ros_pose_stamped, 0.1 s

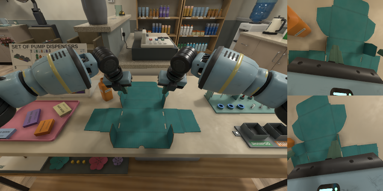R 680 -102 895, 39 15 -91, -1 -99 -17, 0. L 679 93 895, 39 -18 -90, -10 -98 15, 0. Base. Camera 230 0 1224, 78 0 -62, 0 -100 0
right_pose: {position: {x: 0.6796, y: -0.1022, z: 0.8948}, orientation: {x: -0.976, y: 0.024, z: -0.199, w: 0.081}}
right_gripper: {position: 0.0000}
left_pose: {position: {x: 0.6785, y: 0.0929, z: 0.8953}, orientation: {x: 0.975, y: -0.036, z: 0.202, w: 0.084}}
left_gripper: {position: 0.0000}
base: {forward: 0.0000, left: 0.0000, turn_left: 0.000}

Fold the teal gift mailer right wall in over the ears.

right_pose: {position: {x: 0.6710, y: -0.1222, z: 0.8959}, orientation: {x: -0.980, y: 0.020, z: -0.181, w: 0.077}}
right_gripper: {position: 0.0003}
left_pose: {position: {x: 0.6631, y: 0.0869, z: 0.8955}, orientation: {x: 0.973, y: -0.112, z: 0.185, w: 0.073}}
